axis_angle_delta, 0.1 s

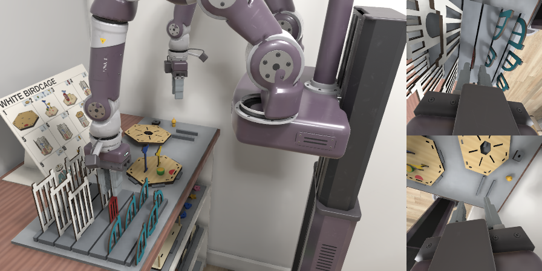R 398 -217 209, 1 0 -100, 50 -87 0, 40. L 404 253 121, -1 0 -100, -100 0 1, 20. Base. Camera 29 847 625, 22 -86 -46, -96 -27 4

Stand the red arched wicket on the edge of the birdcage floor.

right position: 0.0 0.0 0.0
left position: 0.1 0.0 -0.8; rotation: 0.83 -0.07 0.55 0.1
base: 0.0 0.0 0.0
